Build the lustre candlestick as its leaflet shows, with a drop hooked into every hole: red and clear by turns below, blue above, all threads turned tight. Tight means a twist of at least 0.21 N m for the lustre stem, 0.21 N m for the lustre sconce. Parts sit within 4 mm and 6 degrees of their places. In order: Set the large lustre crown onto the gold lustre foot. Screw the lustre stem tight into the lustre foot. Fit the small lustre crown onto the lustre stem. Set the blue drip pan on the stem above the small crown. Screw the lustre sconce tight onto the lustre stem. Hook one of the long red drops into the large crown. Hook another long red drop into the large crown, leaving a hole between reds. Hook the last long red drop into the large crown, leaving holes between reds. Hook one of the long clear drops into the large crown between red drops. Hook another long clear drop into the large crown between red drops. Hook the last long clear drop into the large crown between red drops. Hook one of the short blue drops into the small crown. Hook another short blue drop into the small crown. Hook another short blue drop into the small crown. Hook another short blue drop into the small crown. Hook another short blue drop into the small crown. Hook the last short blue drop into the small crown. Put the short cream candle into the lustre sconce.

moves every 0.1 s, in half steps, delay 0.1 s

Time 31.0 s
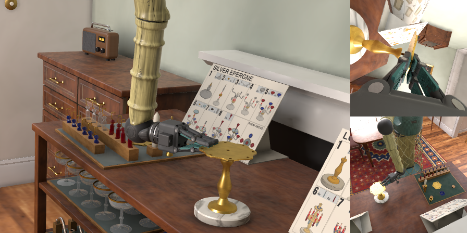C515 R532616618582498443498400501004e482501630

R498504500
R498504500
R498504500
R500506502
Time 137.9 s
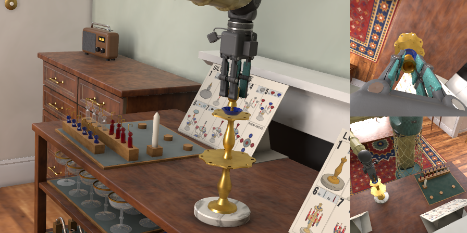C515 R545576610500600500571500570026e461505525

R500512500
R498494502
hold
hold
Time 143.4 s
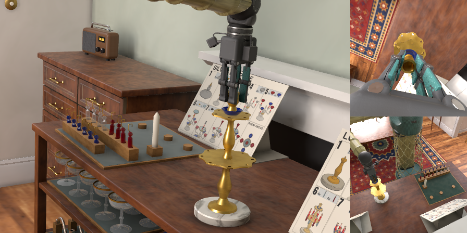C515 R545579610500600500572500570026e461505525

R498506496
R496506496
R494506494
R494506492
R492508492
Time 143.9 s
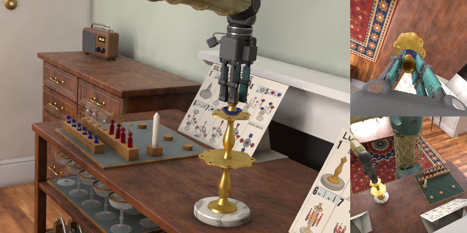C515 R544579609500600500572500570026e461505524

R498500500500500500500
hold
hold
hold
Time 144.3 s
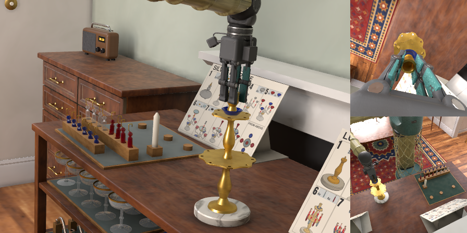C515 R545579610500600500572500570026e461505525

hold
R496498498500542500500
R498498498500584500500
R496498498500600500500
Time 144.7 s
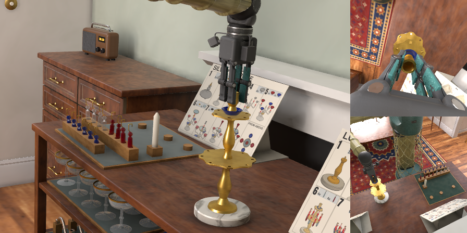C515 R545579610500600500589500545026e461505525

R496496498500602500500
R496496498500602500500
R496496498500602500500e498502496
R496496498500602500500
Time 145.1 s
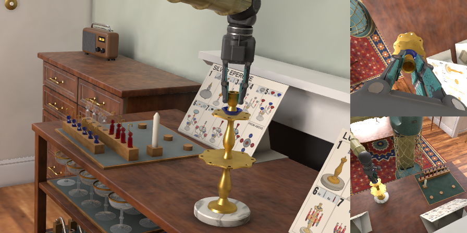C515 R545579610500600501596500471026e461504525

R496496498500602500500
R496496498500602500500
R496496498500602500500
R496496498500602500500
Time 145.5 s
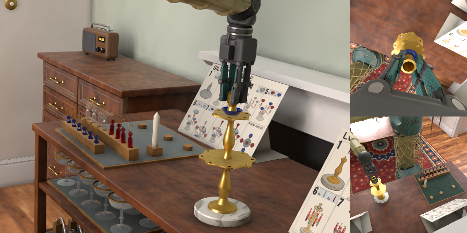C515 R545579610500600501549500413026e461504525

R496496498500602500500
R496496498500600500500
R496496498500600500500e500498500
R496496498500602500500
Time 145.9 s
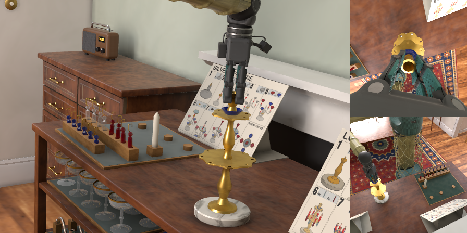C515 R545579610501600501476501403026e461503525

R496496498500602500500
R496496498500602500500
R496496498500602502500
R496496498500602502500e498498498
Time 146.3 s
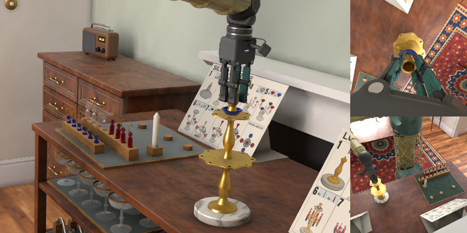C515 R545579610500600500415501447026e461501525

R496496498500602500500
R496496498500602500500
R496496498500594500500
R496496498500560500500
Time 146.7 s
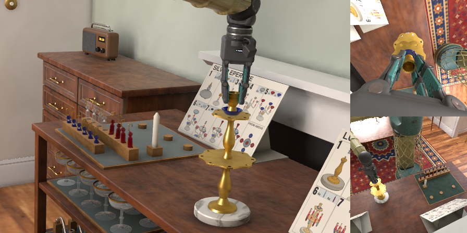C515 R545579610501600500402501517026e461501526

hold
hold
hold
R496500500
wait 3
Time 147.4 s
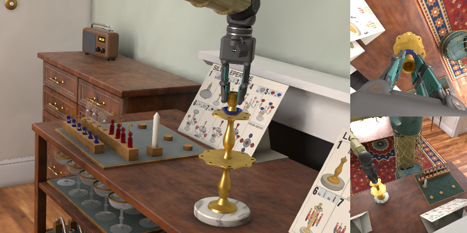C515 R545579610501600500404501527026e461501526

R498500502
hold
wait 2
R498500500500500500514
hold
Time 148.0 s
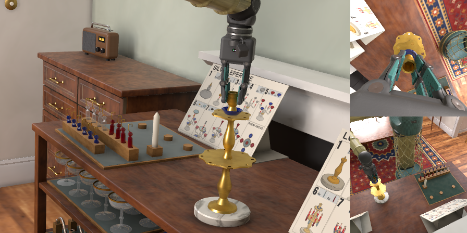C515 R545579610501600500404500527026e461501526

hold
hold
R498500502500492500500
R498498500500454500500
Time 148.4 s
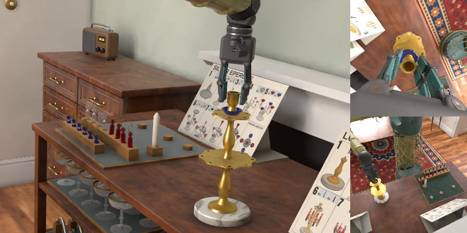C515 R545579610500600500403500526040e461501526

R498498500500418500500
R498498500500404500500
R498500500500402500500
R498500500500400500500
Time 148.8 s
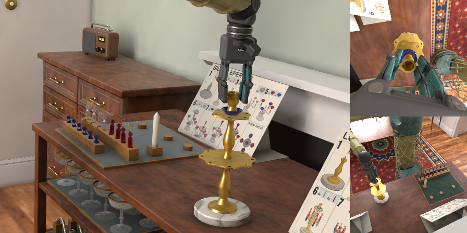C515 R544579609500600500406500467040e461501526

R498502502500400500500e498506496
R498502502500400500500
R498502500500400500500
R500500502500400498500
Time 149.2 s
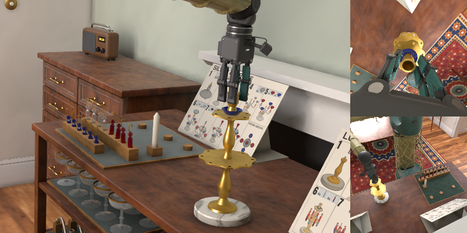C515 R544579609500600500455500411040e461502525

R498500502500400498500
R498500502500402500500
R498500500500402500500e500506498
R498500502500400500500
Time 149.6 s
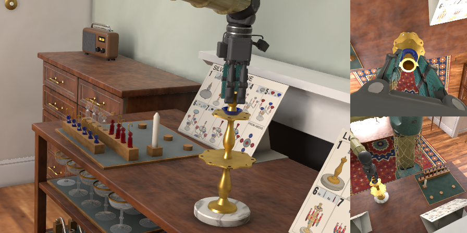C515 R544579609500600501528500404040e461503525

R500502500500400500500
R500502502500400500500
R498500502500400500500
R498500502500400498500
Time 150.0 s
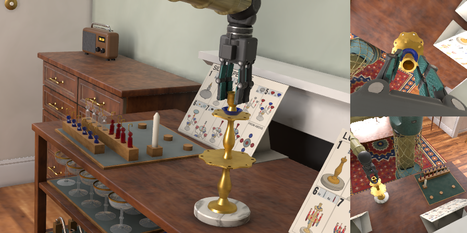C515 R544579609500600501587500450040e461503525

R498500502500402498500e498504496
R498502502500402500500
R498502502500400500500
R500500502500400500500
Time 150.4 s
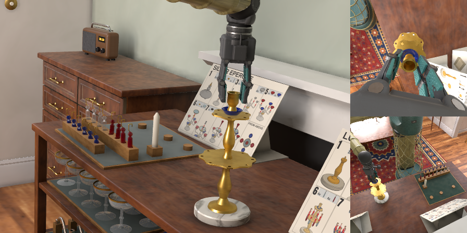C515 R544579609500600501597500523040e461504525

R498500500500400500500
R498500500500400500500e500508498
R498500502500400498500
R498502502500402498500
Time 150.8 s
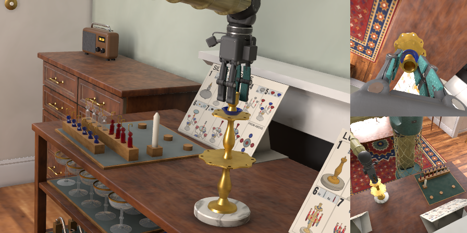C515 R544578609500600501555499584040e460505524

R500500502498402500500
R498500500498400500500
R498500502500400500500
R498500502500422500500
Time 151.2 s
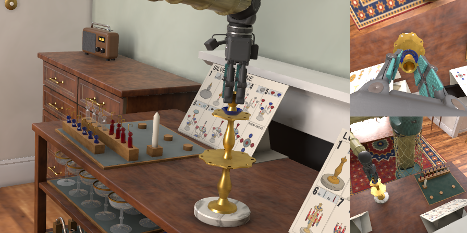C515 R544579609500600500482500598040e461505524

R498500502500464500500
R500502502500492500500
hold
R498500500500500500460
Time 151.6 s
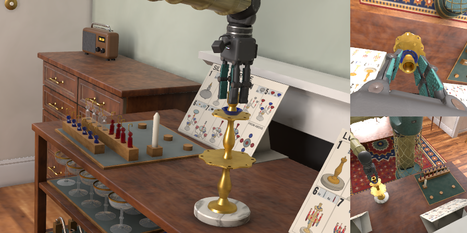C515 R545579610500600500458500591040e461505525

hold
hold
hold
hold
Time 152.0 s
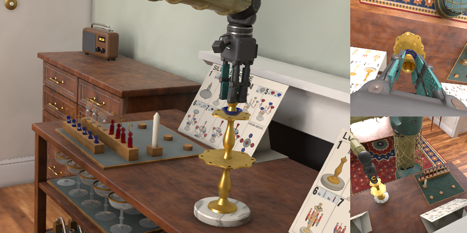C515 R545579610500600501458499591027e461505525

hold
R498502500500524500500
R498502500500564500500
R498502500500590500500e498498498
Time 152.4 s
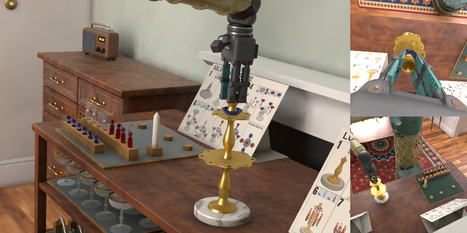C515 R545579610500600501478499598026e461505525

R498502500500600500500
R498502500500602500500
R498502500500600500500
R498500500500600500500e500498500
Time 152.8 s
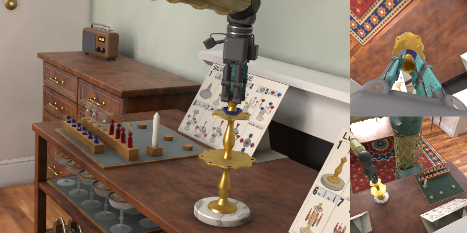C515 R545579610501600501551499586026e461504525

R498500498500600500500
R498500498500600500500
R498500498500600500500
R498500498500602500500e500498500
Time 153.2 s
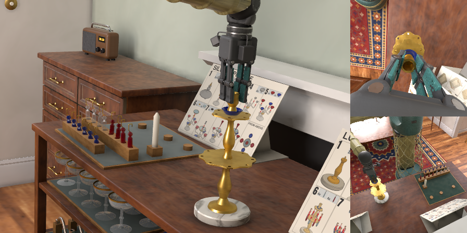C515 R545579610501600501596499527026e461504525

R498500500500602502500
R496500498500600500500
R496500498500600500500
R496500498500600502500
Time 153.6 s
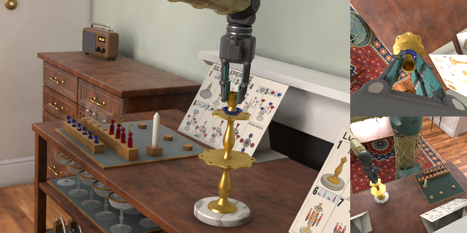C515 R545579610501600501588500453026e460503525

R496500500500600502500e500498500
R496500498500600502500
R496500498500600502500
R496500500500600502500
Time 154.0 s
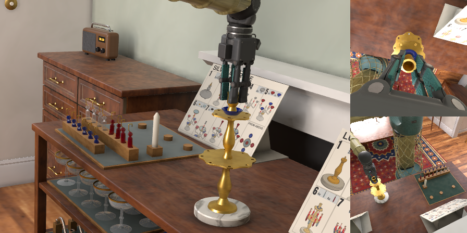C515 R545579610501600500532500405026e461503525

R496500500500602502500
R496500498500602500500e498498498
R496500498500600500500
R496500498500600500500
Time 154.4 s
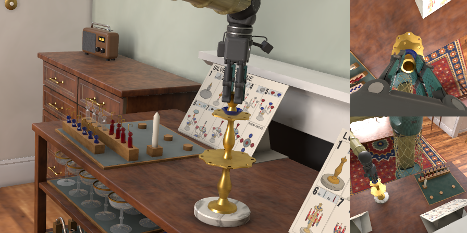C515 R545579610501600500458500409026e461502525

R496500500500600500500
R496500500502600500500
R496500500502600500500e498500496
R496500500500600500500
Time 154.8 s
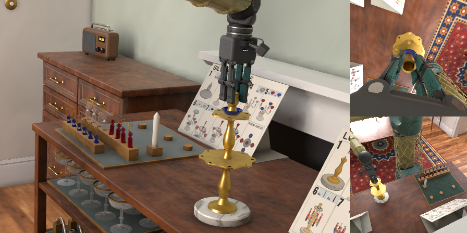C515 R545579610500600500407500463026e461501526

R496500500500600500500
R496500500500596500500
R496500500500562500500
R496500500500524500500
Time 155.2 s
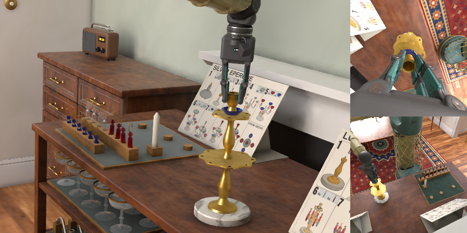C515 R545579610500600500403500526026e461500526

hold
hold
R498500502500500500500
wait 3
R498500500500500500513
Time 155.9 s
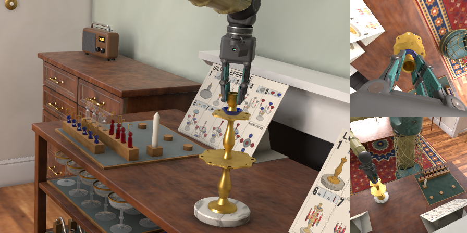C515 R545579610500600500404500529026e461500526

hold
hold
R498500502
R498500502500498500500
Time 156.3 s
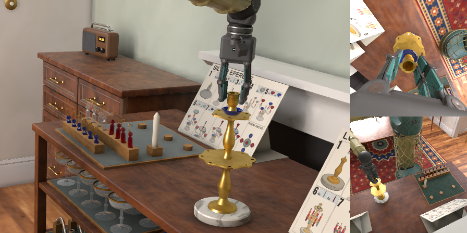C515 R545579609500600500404500529040e461500526

R498500502500470500500
R498500500500432500500
R498500500500408500500
R498500500500402500500
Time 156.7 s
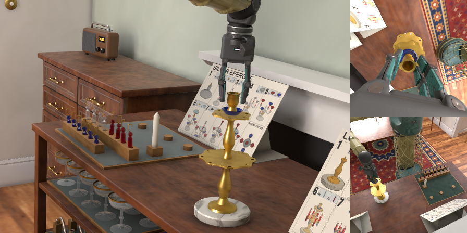C515 R544578609500600500400500495040e461500526

R498502500500402500500
R498502500500400500500
R498500502500400500500e498506496
R498500502500400500500
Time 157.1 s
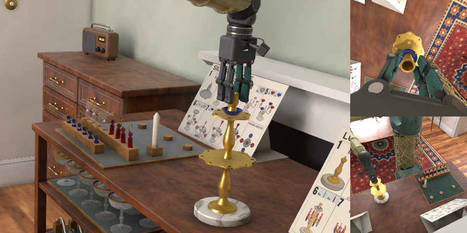C515 R544579609500600500431500428040e461501526

R498500502500400500500
R500502500500400500500
R500502500500400500500
R498500502500400500500
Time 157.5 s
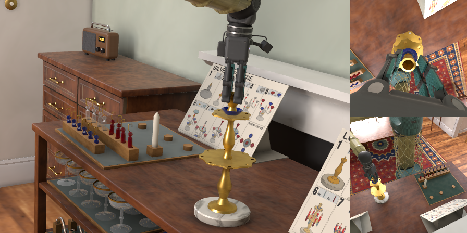C515 R544579609500600500500500400040e461502526

R498500502500400500500e498508494
R498502502502400500500
R500502500502400500500
R500500502500402498500
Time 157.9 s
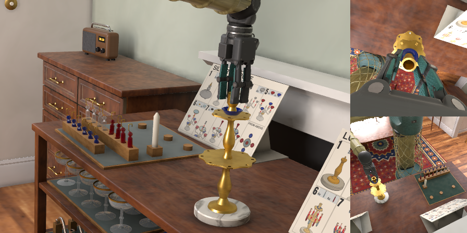C515 R544579609500600501569501428040e461503525

R498500502500400498500
R498500502500400500500
R498500502500400500500
R498500502500400500500
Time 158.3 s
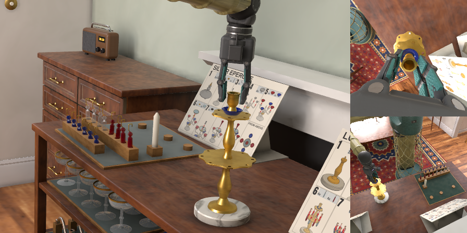C515 R544578609500600501600500495040e461503525

R498500502500400500500e500506498
R498500502500400500500
R498502500500400500500
R498502500500400498500
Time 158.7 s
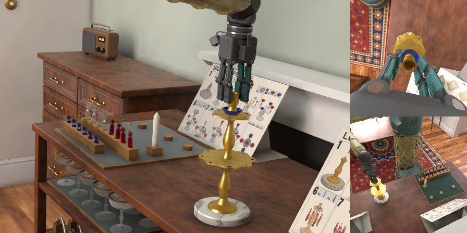C515 R544578609500600501576500565040e461504525

R498502502500402498500
R498500502498402500500
R500500502498400500500
R500500502500400500500e500506498
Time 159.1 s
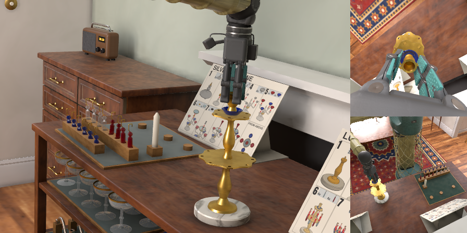C515 R544578609500600500510500599040e461504525

R498500502500406500500
R498502500500442500500
R498500502500480500500
hold
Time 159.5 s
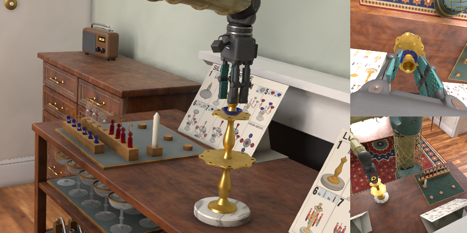C515 R544579609500600501457500590040e461505524

R498500502500500500460
hold
hold
R498502500
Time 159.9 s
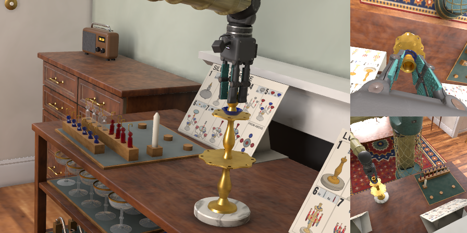C515 R545578610500600501457499590027e461505525

R498502500500508500500
R498502500500544500500
R498502500500580500500
R498502500500596500500
